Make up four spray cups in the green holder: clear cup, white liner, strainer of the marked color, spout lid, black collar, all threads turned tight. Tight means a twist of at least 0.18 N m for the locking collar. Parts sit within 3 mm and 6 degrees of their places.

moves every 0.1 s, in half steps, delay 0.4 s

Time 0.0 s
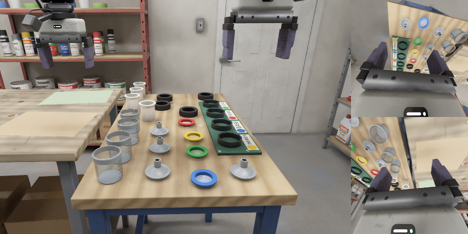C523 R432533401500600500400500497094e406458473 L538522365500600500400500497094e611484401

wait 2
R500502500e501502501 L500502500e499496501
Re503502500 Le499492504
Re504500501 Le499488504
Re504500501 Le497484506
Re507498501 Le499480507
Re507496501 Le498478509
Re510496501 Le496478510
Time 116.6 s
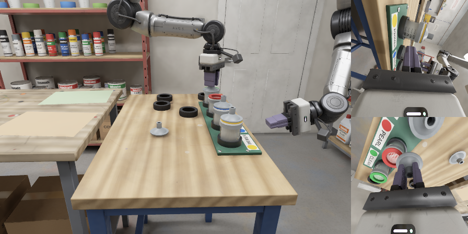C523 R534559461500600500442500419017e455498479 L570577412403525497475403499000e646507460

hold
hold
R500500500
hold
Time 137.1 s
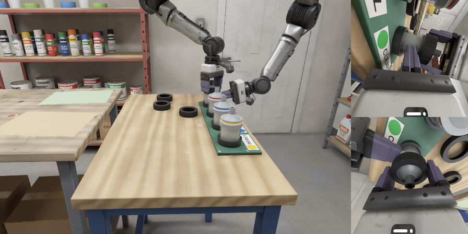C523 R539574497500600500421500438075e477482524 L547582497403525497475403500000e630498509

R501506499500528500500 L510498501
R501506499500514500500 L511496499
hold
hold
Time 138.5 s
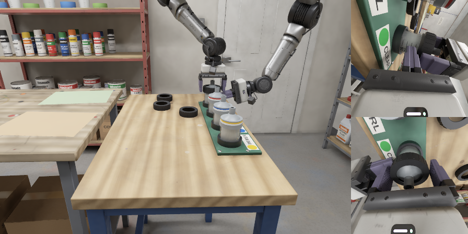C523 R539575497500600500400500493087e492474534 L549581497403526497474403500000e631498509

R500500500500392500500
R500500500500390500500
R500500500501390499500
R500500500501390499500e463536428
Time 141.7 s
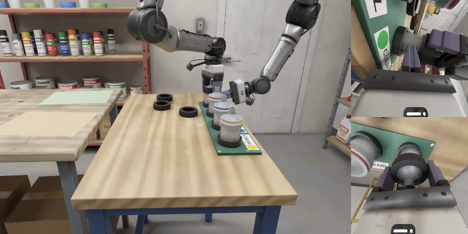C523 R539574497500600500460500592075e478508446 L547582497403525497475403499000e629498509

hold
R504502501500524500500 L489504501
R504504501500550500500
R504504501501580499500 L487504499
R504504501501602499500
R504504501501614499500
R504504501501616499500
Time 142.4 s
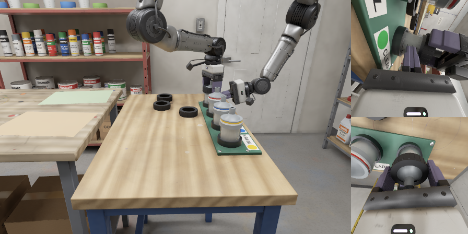C523 R539574497499600499470500595075e477508447 L547582497403525497475403499000e629498509

R504502501500616500500
R503502500500618500500
R503502500500618497500
R503502500499616499500
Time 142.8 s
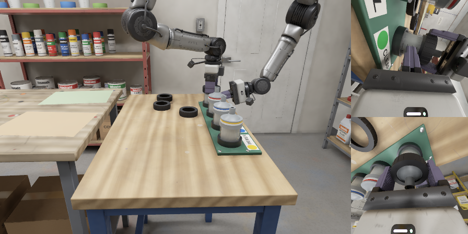C523 R539574497500600500539500592075e469507459 L547582497403525497475403500000e629498509

R503502500499616499500
R503502500500616500500
R503502500501616499500
R503502500499616499500
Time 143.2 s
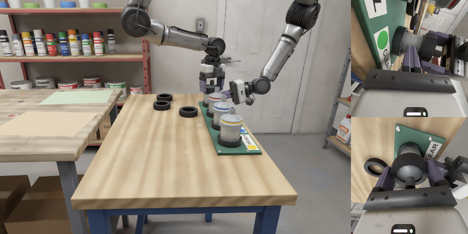C523 R539574497499600500594500534075e464503475 L547582497403525497475403500000e629498509

R503502500499618499500
R503502500500618500500
R503502500499616499500
R503502500499616499500
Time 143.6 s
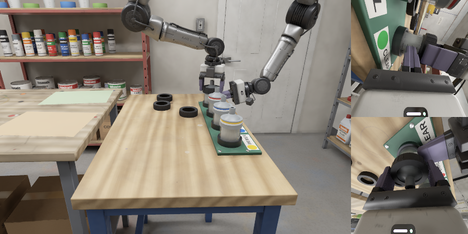C523 R539575497500600500589500455075e463499489 L547582497403525497475403500000e629498509

R503502500499618499500
R503502500500618500500
R503502500501616499500
R501502501500616497500
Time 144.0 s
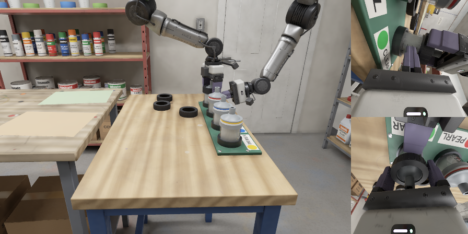C523 R539575497500600500528500404075e466493504 L547582497403525497475403500000e629498509

R501502501500616497500e554462560
R501500501500614500500
R501500501501602499500
R503500503501586499500
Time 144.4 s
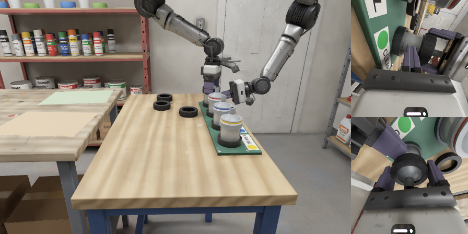C523 R539575496500600500448500414075e473486519 L547582497403525497475403500000e629498509

R500502506501568499500
R500500506500552500500
R500500506501532499500
R500502506501516499500
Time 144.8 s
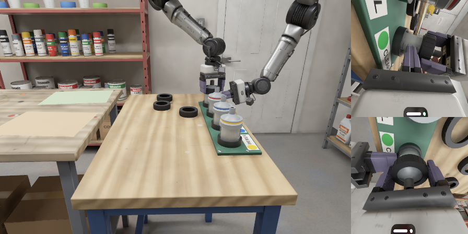C523 R539575496500600500404500472074e485478530 L547582496403525497475403500000e629498509

hold
hold
R500500506 L499498516
R497498506501506499520 L514494518
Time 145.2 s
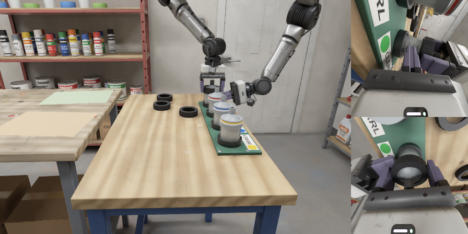C523 R539575496500600500400500500074e492473534 L547582495403526496474403500000e629499508

L525490514
R497498503 L534492501
L523496499
hold
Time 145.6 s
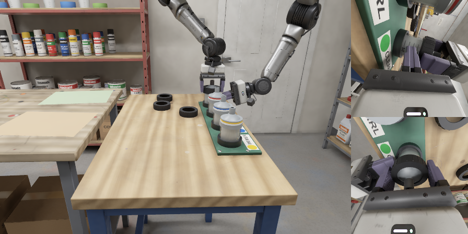C523 R539575496500600500400500501074e492473535 L548582496403526497474403499000e629498509

L499500499
hold
hold
hold
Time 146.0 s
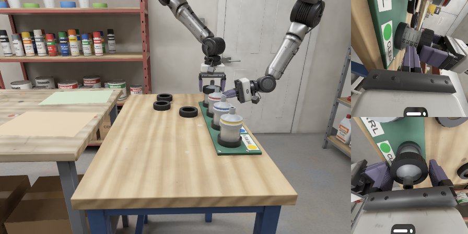C523 R539575497500600500400500503087e492473535 L553580497403526497474403499000e634496511

R499482501499496501500e487494502 L501500493
R496462502500488500500e459492500 L501500484
R479444511500454500500e413494488 L500500473
R461440519500418500500e365508461 L498500466
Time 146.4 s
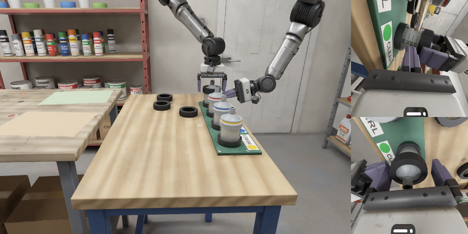C523 R539575497500600500400500503094e492473535 L553580497403526497474403500000e634496510

R435460536500396500500e346510441 L501500460
R412492547500390500500e355502433 L501500457
R401518553500388500500e375498429 L501500455
R401532553500388500500 L499500456
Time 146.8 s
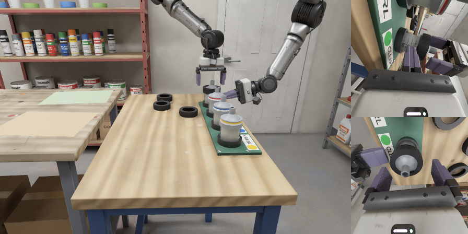C523 R536566498500600500402500481094e484472534 L553580493404526497474403500000e635497509

R402536551500388500500 L502500453500502500500
R405536551500390500500 L504498455
R403536550500390500500 L504500455
R406538550500392500500 L501500457e509510470
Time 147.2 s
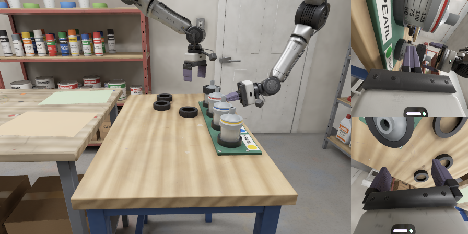C523 R519565507500600500444500417094e455472521 L553580484403526497474403500000e637499505

R420536543500400500500 L500500462
R436534534501410501500 L500500467
R460528523501432501500 L502500477
R477524514501454499500 L502500486
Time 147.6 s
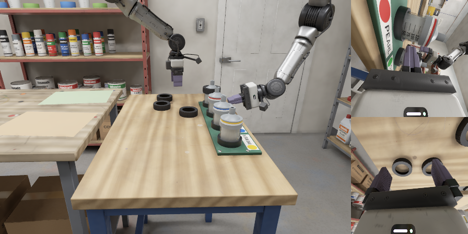C523 R498572518500600499521499402094e440472508 L554580475403526498474403500000e638501500

R490514505501476499500 L501500493
R497506500
hold
hold
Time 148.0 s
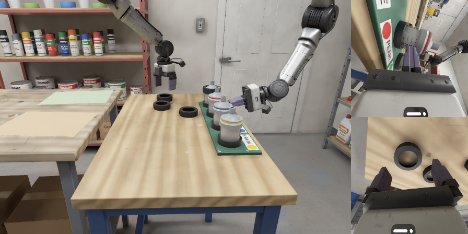C523 R486579524500600500571500430094e436473500 L554580469403526498474403500000e640502495

R501520499499500501500
R501540499500500503500
R503550497
R501548499500500500474
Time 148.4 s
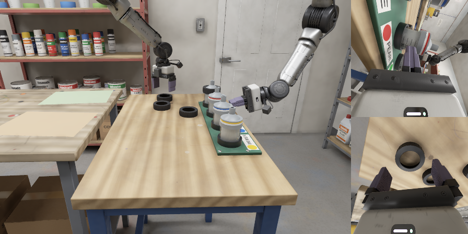C523 R486580525501600500576500435094e436474499 L554580468403526498474403500000e640503495

R499538499
R499524501
R500510500
hold
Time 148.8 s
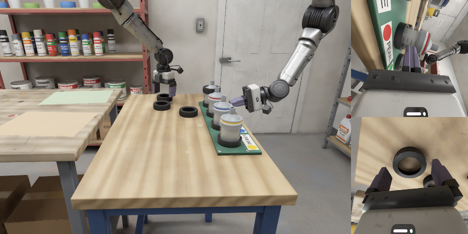C523 R486588524500600500576500435094e440478500 L554580468403526498474403500000e640503495

hold
hold
hold
hold
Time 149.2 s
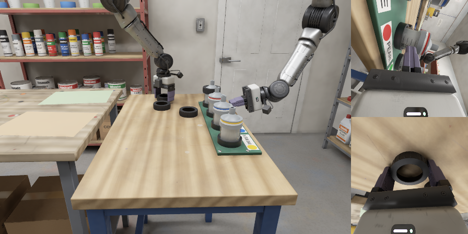C523 R486593524500600500576500435075e443481500 L554580468403526498474403500000e640503495

R501482499500498500504
R503460497500492500500
R508436491500464500500
R520422481500434500500
R537418463500420500500
R550422448500416500500
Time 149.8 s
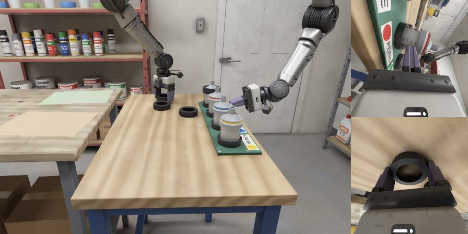C523 R486592524500600500576500435075e442481500 L554580468403526498474403500000e640503495

R561434436500416500500
R569450427500414500500
R574464422500414500500
R578472420500416500500
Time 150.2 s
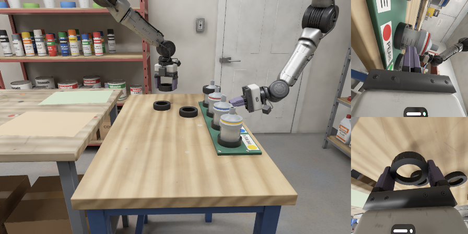C523 R490576520500600500595500469075e434476494 L554580468403526498474403500000e640503495

R578476420500416500500
R577478419500416500500
R576480420500416500500
R576480420501416499500
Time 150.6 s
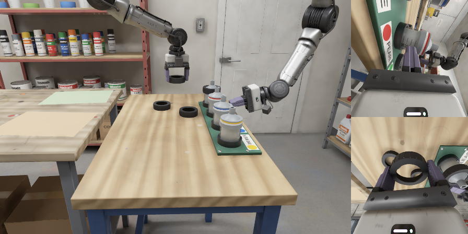C523 R503565506499600500596501529075e434481484 L554580468403526498474403500000e640503495

R577482419501416499500
R574484422500418500500
R566490430500422500500e574534380
R553496445500432500500e576520361
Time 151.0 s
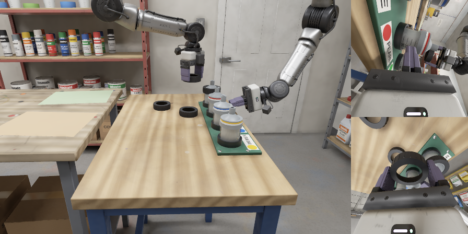C523 R519560489499600499562501578075e443492471 L554580468403526498474403500000e640503495

R535504459500450500500e565506378
R520508475500466500500e547500416
R508508491501484501500e526498456
hold
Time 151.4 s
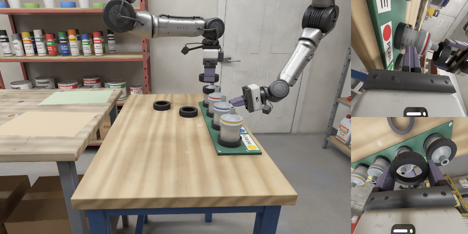C523 R535557474500600500508500600075e457501451 L554580468403526498474403500000e640503495

R501500501500500500500
hold
hold
hold
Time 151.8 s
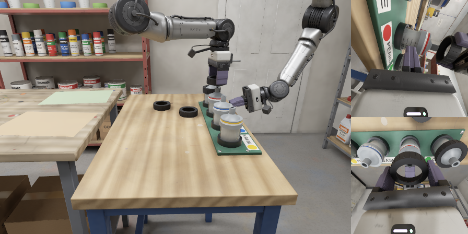C523 R540558468500600500481500598075e467502432 L554580468403526498474403500000e640503495

hold
R503510500 L497500500
R506520500501500499500e513500485 L494500500
R506532500e522500476 L493502499
R501540499e518500484 L493502499
R500542500 L493502499
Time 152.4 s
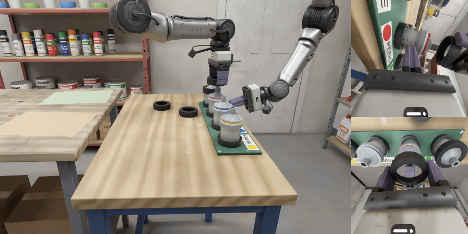C523 R540558468500600500481500598075e467502431 L554580468403526498474403500000e640503495

R499538501 L493502502
R500532500 L494502500
R500526500 L494502500
R500520500 L494502500
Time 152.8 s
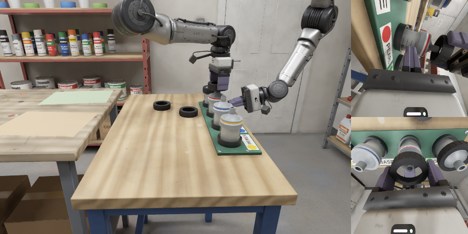C523 R541564468501600500480500598075e471502428 L552580468403526498474403500000e639503495

R500516500 L494502500
R500510500 L493502499
R500506500 L493502499
hold
